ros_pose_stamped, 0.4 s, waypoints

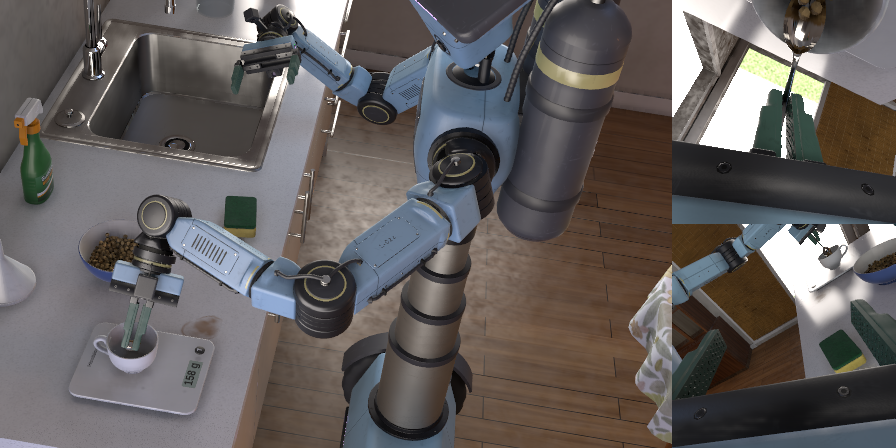R 426 -134 234, -4 100 -7, 93 1 -37, 110. L 514 519 133, 10 65 -75, -98 -8 -20, 6. Camera 163 1585 1371, 3 -76 -65, -99 -13 10
right_pose: {position: {x: 0.4257, y: -0.1338, z: 0.2335}, orientation: {x: -0.597, y: -0.422, z: -0.373, w: 0.571}}
right_gripper: {position: 0.1100}
left_pose: {position: {x: 0.5136, y: 0.5186, z: 0.1332}, orientation: {x: -0.710, y: 0.610, z: 0.185, w: 0.299}}
left_gripper: {position: 0.0060}

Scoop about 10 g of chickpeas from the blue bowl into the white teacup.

right_pose: {position: {x: 0.4256, y: -0.1341, z: 0.2334}, orientation: {x: -0.597, y: -0.422, z: -0.374, w: 0.571}}
left_pose: {position: {x: 0.5166, y: 0.5097, z: 0.1400}, orientation: {x: -0.648, y: 0.623, z: 0.225, w: 0.375}}
left_gripper: {position: 0.0003}
